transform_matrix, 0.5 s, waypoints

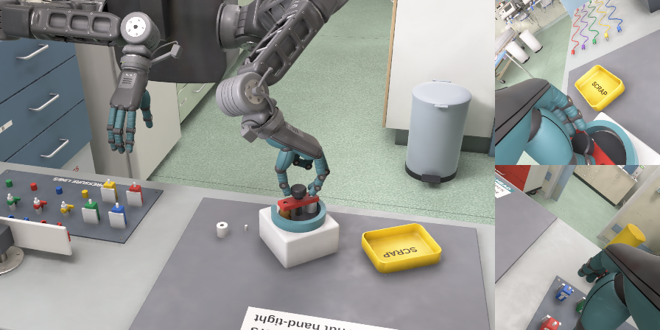R 451 89 177, 0 0 -100, 100 0 0, 96, tips 15 -12 123, 21 106 124, 4 106 125, -13 107 122. L 539 467 147, 0 0 -100, 36 -93 0, 32, tips 16 -21 125, 24 -68 125, 6 -69 125, -10 -43 56. Camera 1470 641 753, -83 -25 -50, -27 96 -3
right matrix: 0.000 1.000 0.001 0.451 1.000 0.000 0.001 0.089 0.001 0.001 -1.000 0.177; gripper: 0.096; thumb: 0.015 -0.012 0.123; index: 0.021 0.106 0.124; middle: 0.004 0.106 0.125; ring: -0.013 0.107 0.122
left matrix: 0.935 0.356 0.001 0.539 0.356 -0.935 0.002 0.467 0.001 -0.001 -1.000 0.147; gripper: 0.032; thumb: 0.016 -0.021 0.125; index: 0.024 -0.068 0.125; middle: 0.006 -0.069 0.125; ring: -0.010 -0.043 0.056

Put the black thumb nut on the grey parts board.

right matrix: 0.000 1.000 0.000 0.451 1.000 0.000 0.000 0.089 0.000 0.000 -1.000 0.177
left matrix: 0.715 -0.699 0.000 0.538 -0.699 -0.715 0.002 0.467 -0.001 -0.002 -1.000 0.146; gripper: 0.036; thumb: 0.015 -0.021 0.125; index: 0.024 -0.072 0.126; middle: 0.006 -0.071 0.125; ring: -0.010 -0.040 0.065
